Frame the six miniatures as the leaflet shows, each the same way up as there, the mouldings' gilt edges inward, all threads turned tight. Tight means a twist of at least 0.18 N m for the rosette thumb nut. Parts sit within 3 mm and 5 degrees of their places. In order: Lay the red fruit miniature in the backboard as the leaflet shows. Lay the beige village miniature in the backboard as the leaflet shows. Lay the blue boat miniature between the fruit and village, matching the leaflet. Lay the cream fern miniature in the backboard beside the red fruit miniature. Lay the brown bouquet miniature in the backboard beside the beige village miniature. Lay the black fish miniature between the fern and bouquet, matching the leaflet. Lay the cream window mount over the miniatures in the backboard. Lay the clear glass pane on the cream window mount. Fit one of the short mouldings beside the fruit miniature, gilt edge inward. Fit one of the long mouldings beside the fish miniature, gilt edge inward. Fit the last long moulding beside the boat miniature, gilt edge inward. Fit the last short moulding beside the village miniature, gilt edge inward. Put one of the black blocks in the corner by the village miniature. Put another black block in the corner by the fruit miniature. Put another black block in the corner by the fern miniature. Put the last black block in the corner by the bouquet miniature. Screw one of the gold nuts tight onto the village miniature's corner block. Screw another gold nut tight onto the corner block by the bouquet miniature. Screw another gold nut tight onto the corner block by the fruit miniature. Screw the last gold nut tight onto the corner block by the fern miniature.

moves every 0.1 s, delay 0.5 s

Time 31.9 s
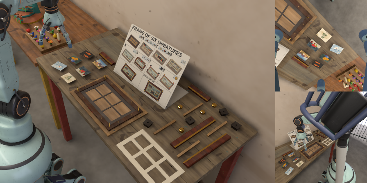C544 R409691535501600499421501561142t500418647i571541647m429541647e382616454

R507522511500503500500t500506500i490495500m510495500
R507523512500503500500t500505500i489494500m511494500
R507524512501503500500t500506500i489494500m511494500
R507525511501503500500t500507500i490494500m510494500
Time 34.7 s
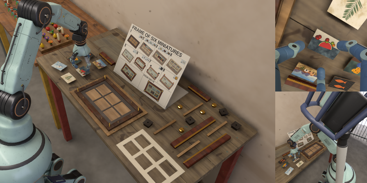C544 R429754565500600500438500578067t500458647i536520647m464521647e402638502

R497509500
R495517499
R496516499
R497512500501499500500
R498508500
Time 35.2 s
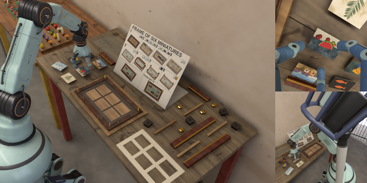C544 R429755565500600500438500578067t500458647i536520647m464521647e402639503

R499505500
R500503499
R500502500
R500501500
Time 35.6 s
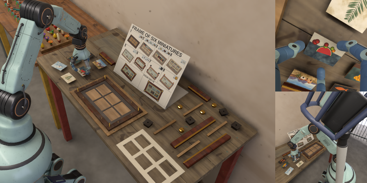C544 R428761565500600500437500578067t500458647i536520647m464521647e402640505

hold
hold
Rt500505500i496498500m504498500
hold
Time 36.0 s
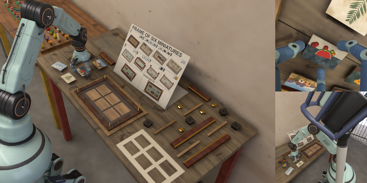C544 R427763565500600501437499578067t500458647i536520647m464521647e403641506

Rt500505500i496498500m504498500
Rt500505500i496498500m504498500
Rt500505500i496498500m504498500
Rt500505500i496497500m504498500
Rt500499500i496497500m505498500
Rt500502499i496498499m504498499
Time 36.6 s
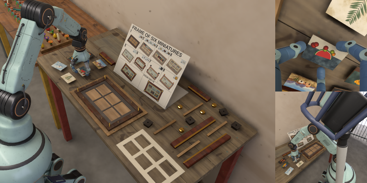C544 R427763565500600501437499578061t500461647i533519647m466519647e403641506

Rt500505499i493496498m507496498
Rt500505499
Ri493497498
hold
